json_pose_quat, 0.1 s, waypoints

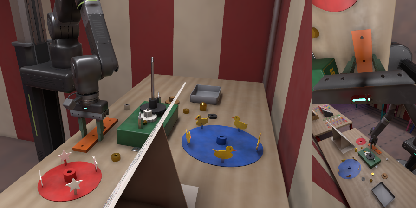R 446 -329 14, 0 0 -100, -99 -16 0, 48. Base. Camera 959 -911 426, -40 83 -38, 90 43 -1
{"arm": {"position": [0.446, -0.329, 0.014], "rotation": [0.001, -0.761, 0.649, 0.001], "gripper": 0.048}, "base": [0.000, 0.000, 0.000]}

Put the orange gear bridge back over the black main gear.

{"arm": {"position": [0.450, -0.327, 0.044], "rotation": [-0.002, -0.757, 0.653, -0.004], "gripper": 0.038}, "base": [0.000, 0.001, 0.000]}
